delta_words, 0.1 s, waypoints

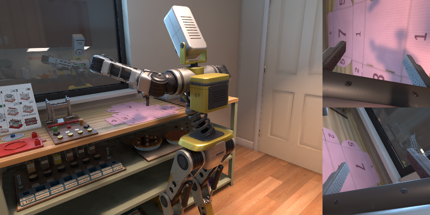R -66 249 1556, -97 11 20, -1 -89 45, 110. L -124 313 1400, -6 76 65, 33 63 -70, 109. Base. Camera 453, -1 27 96, 100 4 0

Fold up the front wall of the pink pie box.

R left 31 down 22 away 11 tipnear 9 cw 2 tipright 8 L right 18 down 13 near 20 tipnear 12 ccw 6 tipright 3 close 39 B500500500
